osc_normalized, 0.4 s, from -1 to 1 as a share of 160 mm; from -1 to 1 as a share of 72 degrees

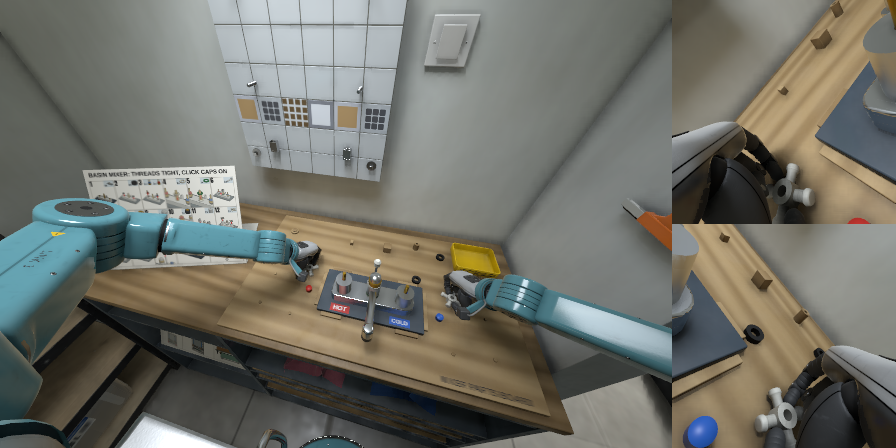R 525 -208 11, 0 0 -100, 96 26 0, 14, tips 17 26 107, 18 66 108, 6 45 63. L 528 200 12, 0 0 -100, -97 26 0, 20, tips 17 -22 107, 17 -70 108, 6 -43 66. Base. Camera 146 20 578, 72 18 -67, 24 -97 0

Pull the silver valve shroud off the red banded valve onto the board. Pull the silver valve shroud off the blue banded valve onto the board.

[-0.006, 0.015, 0.190, 0.000, 0.000, 0.007, 0.46, -0.001, -0.021, 0.000, 0.000, 0.029, 0.000, 0.000, -0.008, 0.056, -0.001, -0.015, 0.193, 0.000, 0.000, 0.000, 0.46, 0.001, -0.023, -0.007, -0.001, 0.009, 0.005, 0.000, 0.001, 0.026, 0.000, 0.000, 0.000]
